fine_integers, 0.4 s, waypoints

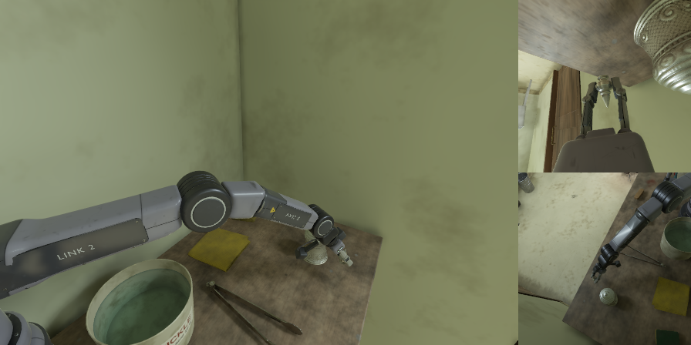R 611 -390 968, 48 -31 -82, 54 84 0, 24. Camera 58 -452 1478, 77 47 -44, 52 -85 0
61127,-39017,96837,7214,24448,-2262,2382

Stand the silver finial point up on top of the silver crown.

64740,-32459,106251,5923,24790,-1809,961
